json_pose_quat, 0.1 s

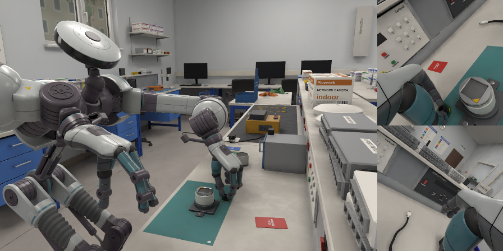R 585 -484 194, 27 -16 -95, 91 -28 31, 119, tips 21 -14 152, 30 130 154, 6 130 154. L 704 -63 26, -1 -1 -100, -91 41 1, 3, tips 21 -41 153, 24 -74 155, 9 -54 86. Base. Camera 877 -919 458, -32 92 -22, 94 33 -2
{"right": {"position": [0.585, -0.484, 0.194], "rotation": [0.148, 0.796, 0.583, 0.064], "gripper": 0.119, "thumb": [0.021, -0.014, 0.152], "index": [0.030, 0.130, 0.154], "middle": [0.006, 0.130, 0.154]}, "left": {"position": [0.704, -0.063, 0.026], "rotation": [0.007, 0.542, -0.840, 0.001], "gripper": 0.003, "thumb": [0.021, -0.041, 0.153], "index": [0.024, -0.074, 0.155], "middle": [0.009, -0.054, 0.086]}, "base": [0.000, 0.000, 0.000]}

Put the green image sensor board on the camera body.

{"right": {"middle": [0.006, 0.130, 0.155]}, "left": {"position": [0.704, -0.063, 0.027], "gripper": 0.000, "thumb": [0.022, -0.048, 0.152], "index": [0.025, -0.068, 0.153], "middle": [0.009, -0.054, 0.082]}}
